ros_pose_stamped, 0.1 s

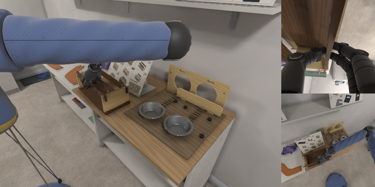R 625 21 137, 13 56 -82, -98 21 -1, 4, tips 0 -14 175, 15 13 177, -15 12 178. Base. Camera 55 -794 685, 68 48 -56, 57 -82 0
pose: {position: {x: 0.6250, y: 0.0209, z: 0.1365}, orientation: {x: -0.601, y: 0.741, z: 0.183, w: 0.237}}
gripper: {position: 0.0038}
thumb: {thumb_x: 0.0000, thumb_y: -0.0138, thumb_z: 0.1754}
index: {index_x: 0.0152, index_y: 0.0131, index_z: 0.1774}
middle: {middle_x: -0.0152, middle_y: 0.0118, middle_z: 0.1776}
base: {forward: 0.0000, left: 0.0000, turn_left: 0.000}

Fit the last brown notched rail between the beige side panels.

pose: {position: {x: 0.6254, y: 0.0205, z: 0.1343}, orientation: {x: -0.602, y: 0.742, z: 0.179, w: 0.235}}
gripper: {position: 0.0000}
thumb: {thumb_x: 0.0000, thumb_y: 0.0084, thumb_z: 0.1644}
index: {index_x: 0.0152, index_y: -0.0045, index_z: 0.1700}
middle: {middle_x: -0.0152, middle_y: -0.0090, middle_z: 0.1683}
base: {forward: 0.0000, left: 0.0000, turn_left: -0.001}
